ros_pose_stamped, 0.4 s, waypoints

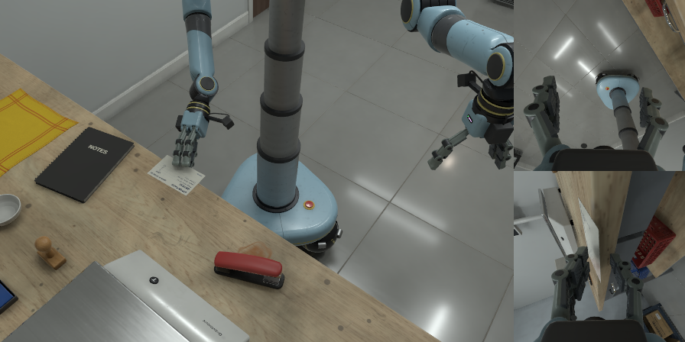R 366 -315 -1, 90 -29 -33, -27 23 -93, 32. L 615 241 215, 0 0 -100, 0 -100 0, 104. Camera 1126 -226 854, -64 8 -76, 12 99 0
right_pose: {position: {x: 0.3657, y: -0.3151, z: -0.0007}, orientation: {x: -0.437, y: 0.690, z: -0.442, w: 0.372}}
right_gripper: {position: 0.0319}
left_pose: {position: {x: 0.6146, y: 0.2408, z: 0.2146}, orientation: {x: -1.000, y: 0.000, z: 0.000, w: 0.000}}
left_gripper: {position: 0.1040}

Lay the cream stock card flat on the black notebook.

right_pose: {position: {x: 0.3709, y: -0.3195, z: 0.0193}, orientation: {x: -0.435, y: 0.691, z: -0.441, w: 0.373}}
right_gripper: {position: 0.0002}
left_pose: {position: {x: 0.6141, y: 0.2412, z: 0.2147}, orientation: {x: -1.000, y: 0.000, z: 0.000, w: 0.000}}
